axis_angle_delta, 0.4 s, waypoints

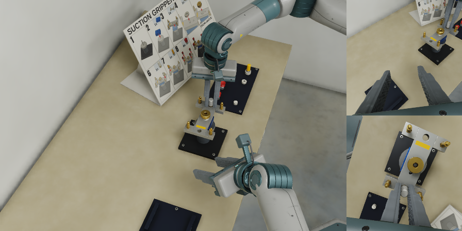R 671 -56 988, 0 0 -100, 97 24 0, 15. L 581 264 1093, 60 -42 -68, -57 -82 0, 58. Base. Camera 428 942 2062, 23 -63 -75, -94 -35 1

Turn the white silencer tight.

right position: -0.1 -0.2 0.0; rotation: 0.00 0.00 -1.00 53.2; gripper: 0.0
left position: 0.0 0.0 0.0; rotation: 0.99 -0.14 -0.06 0.1
base: 0.0 0.0 0.0
